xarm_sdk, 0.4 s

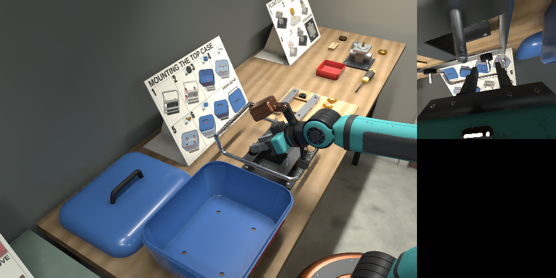R 491 -51 98, 80 -9 -60, 11 99 0, 39. Camera 164 787 786, 41 -69 -60, -86 -51 0
arm.set_servo_cartesian([490.9, -51.3, 98.2, 179.7, 53.3, 173.4])
arm.set_gripper_position(299)

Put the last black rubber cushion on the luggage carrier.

arm.set_servo_cartesian([478.6, -128.7, 143.7, 179.7, 53.2, 173.4])
